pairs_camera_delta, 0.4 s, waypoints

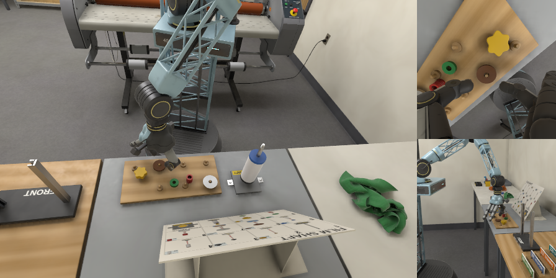R -176 75 769, -11 65 76, -76 -54 36, 51, tips 0 -38 160, 30 122 159, 0 36 163, -30 122 159. Base. Camera 701, 11 -65 -75

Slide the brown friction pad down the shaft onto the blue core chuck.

position x=-9 y=+24 z=+17 rotation rx=-0.2 ry=+0.0 rz=-0.1 grip=-1 thumb thumb_x=+0 thumb_y=+0 thumb_z=+0 index index_x=+0 index_y=+3 index_z=-3 middle middle_x=+0 middle_y=+0 middle_z=+0 ring ring_x=+0 ring_y=+3 ring_z=-3 | base forward=+0 left=+0 turn_left=+0.0
